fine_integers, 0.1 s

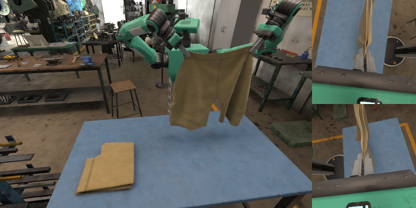R 624 -160 1365, 0 71 -70, 100 0 0, 4. L 624 168 1372, 0 -53 -85, -100 -1 0, 4. Base. Camera 1361 -388 1564, -84 8 -54, 11 99 -1
62397,-15979,136545,-17496,-17572,-7378,355,62382,16850,137197,19134,-19023,5470,365,0,0,0

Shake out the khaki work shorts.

62377,-16004,136579,-17485,-17572,-7382,505,62369,16865,137247,19127,-19020,5479,508,-8,-10,-4
